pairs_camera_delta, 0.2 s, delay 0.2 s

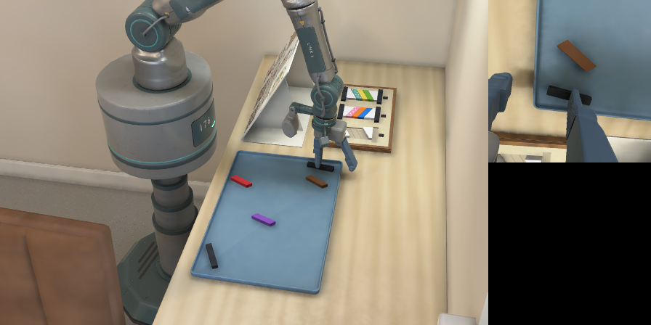R 223 -1 1873, 1 77 64, -93 -23 28, 85. Base. Camera 1992, -5 -78 -63

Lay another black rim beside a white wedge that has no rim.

position x=-9 y=-1 z=+3 rotation rx=+0.2 ry=-0.4 rz=+0.4 | base forward=+0 left=+0 turn_left=+0.0
